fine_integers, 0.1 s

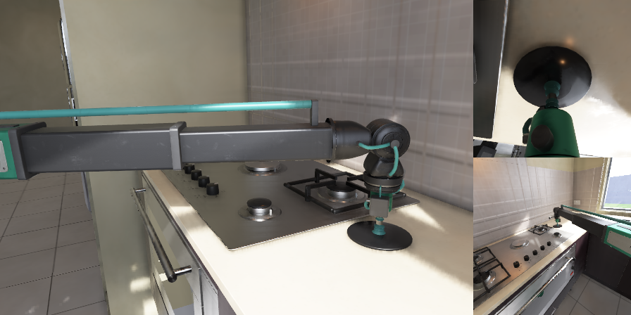R 374 -946 3, 0 0 -100, -10 -100 0, 0. Camera -312 -927 336, 90 36 -25, 36 -93 -4
37375,-94589,276,31371,-1540,40,0

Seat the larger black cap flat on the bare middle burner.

37732,-94298,2643,31373,-1474,42,0
